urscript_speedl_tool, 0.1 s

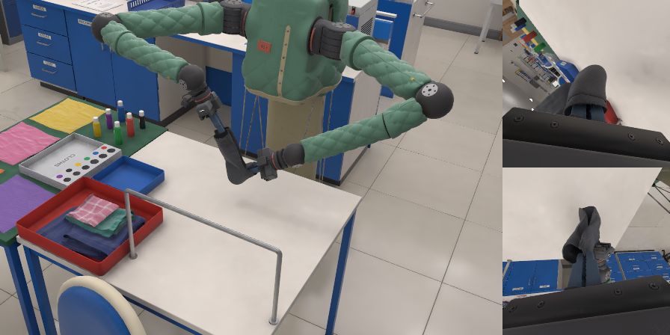R -67 955 1661, 49 87 -10, 21 0 98, 3. L 20 1136 1664, -85 50 18, 16 57 -81, 4. Base. Camera 1242, 2 56 83, 100 -4 0

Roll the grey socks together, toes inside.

speedl(in_tool([0.012, -0.001, 0.022, 0.00, 0.00, 0.00]), a=5) # right
rq_move(255) # right
speedl(in_tool([0.006, -0.007, 0.004, -0.01, -0.04, -1.13]), a=5) # left
rq_move(255) # left
set_base([0.000, 0.000, 0.00])
